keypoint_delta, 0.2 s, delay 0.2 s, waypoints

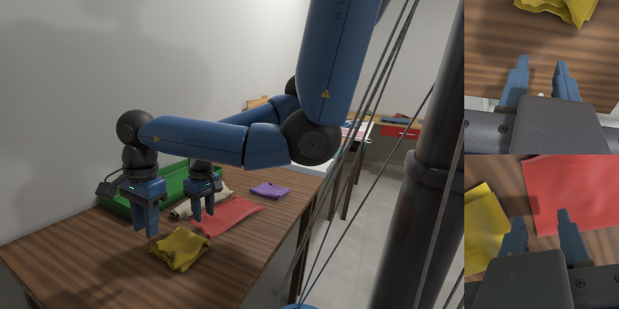R -68 399 626, 5 100 6, 72 -7 69, 36. L -177 334 461, 0 100 1, 84 0 -54, 30. Base. Camera 456, 1 32 95, 100 -4 0

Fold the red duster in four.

R500502500500500500500500500 L500502500 B501500500
